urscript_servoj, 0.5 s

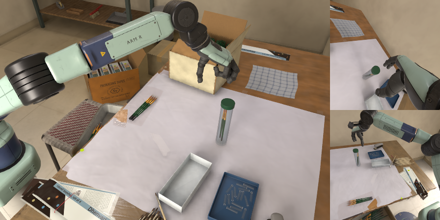R joints -95 -56 -106 47 -69 68 24, 397 -644 295, 0 0 -100, 46 -89 0, 73, tips 15 2 124, 24 91 126, 7 90 125, -10 40 66, -21 39 60. Camera -300 -812 781, 68 33 -66, 43 -90 -1
servoj([-1.6499, -0.9767, -1.8525, 0.8205, -1.2093, 1.1918, 0.4243])
rq_move(61)
set_thumb([0.015, 0.002, 0.124])
set_index([0.024, 0.091, 0.126])
set_middle([0.007, 0.090, 0.125])
set_ring([-0.010, 0.040, 0.066])
set_little([-0.021, 0.039, 0.060])

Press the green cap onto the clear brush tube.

servoj([-1.5841, -0.9289, -1.8274, 0.9205, -1.1883, 1.1920, 0.4630])
rq_move(62)
set_thumb([0.015, 0.003, 0.124])
set_index([0.024, 0.090, 0.125])
